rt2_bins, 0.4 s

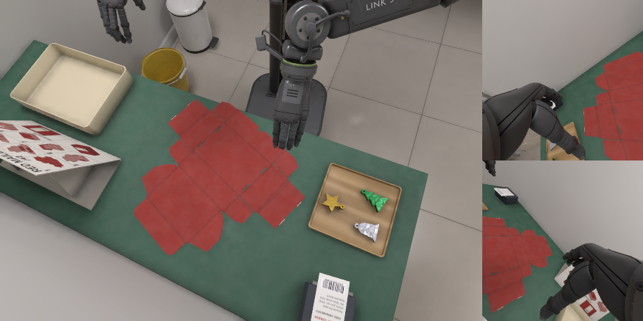R 426 -318 404, 0 0 -100, 100 0 0, 81, tips 13 -10 103, 18 89 104, 3 90 105, -11 90 102, -24 88 86. L 578 59 329, 0 0 -100, -100 0 0, 81, tips 13 10 103, 18 -89 104, 3 -90 105, -11 -90 102, -24 -88 86. Base. Camera 864 91 869, -32 -17 -93, -24 97 -9

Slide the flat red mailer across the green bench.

0 131 126 126 128 129 128 0 128 128 128 128 128 128 128 128 128 128 128 128 128 128 128 131 126 127 128 129 128 0 128 128 128 128 128 128 128 128 128 128 128 128 128 128 128 170 118 95
